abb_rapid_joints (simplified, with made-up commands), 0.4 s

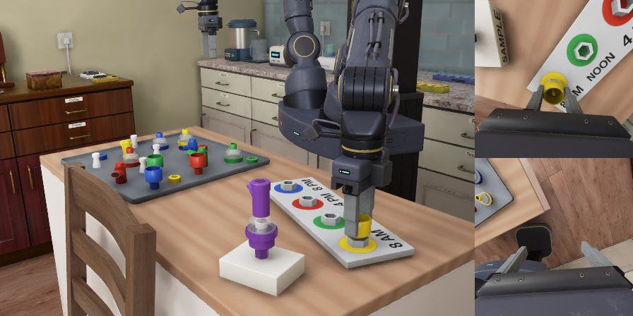R joints 11 -1 9 109 -21 73 4, 351 -294 236, 0 0 -100, 0 -100 0, 110. L joints 62 43 1 52 -11 67 -112, 324 720 53, 0 -1 -100, -81 -59 0, 39. Torso joints 534. Base. Camera 707 1430 421, -24 -92 -30, -97 26 -3
T_ROB_R: MoveAbsJ [11.3,-1.2,9.1,108.9,-20.9,72.6,4.3], v10, fine, tool0;
T_ROB_R: g_MoveTo 110.0;
T_ROB_L: MoveAbsJ [61.7,43.0,1.4,52.4,-11.2,67.5,-112.1], v10, fine, tool0;
T_ROB_L: g_MoveTo 38.9;
Set_torso [534.3];
Set_base [0.0,0.0,0.0];

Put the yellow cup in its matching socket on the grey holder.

T_ROB_L: MoveAbsJ [61.4,42.9,1.1,52.6,-11.5,67.2,-111.7], v10, fine, tool0;
T_ROB_L: g_MoveTo 50.9;
Set_base [-0.2,0.1,0.0];
